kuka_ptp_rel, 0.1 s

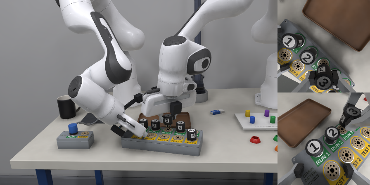R joints -33 37 39 128 16 53 40, 486 -214 55, -48 52 -71, 73 68 0, 80. L joints 21 35 27 112 -5 38 -94, 457 -104 89, -18 -13 -98, -62 79 1, 31. Camera 1305 0 444, -93 -22 -29, -21 97 -7

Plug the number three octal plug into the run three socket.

R: GRIP(80.0)
L: PTP_REL {A1 0.03, A2 0.15, A3 -0.05, A4 -0.01, A5 -0.06, A6 -0.13, A7 0.01}
L: GRIP(0.0)
